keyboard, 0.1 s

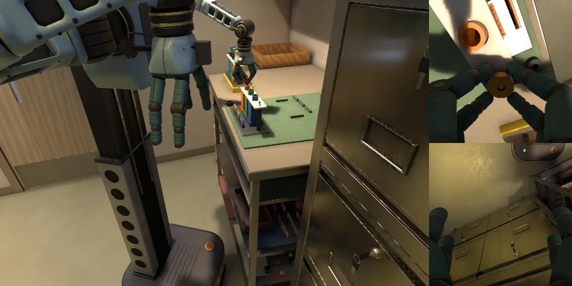R -62 193 400, 0 100 0, 29 0 96, 112, tips 19 -66 131, 19 66 131, -19 66 131, -19 -66 131. L 112 395 1175, -1 100 2, -95 -1 30, 17, tips 19 17 131, 19 -16 131, -19 -16 131, -19 16 131. Base. Camera 1402, -3 52 85, 100 6 0

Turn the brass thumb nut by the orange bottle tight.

L> q11 z3
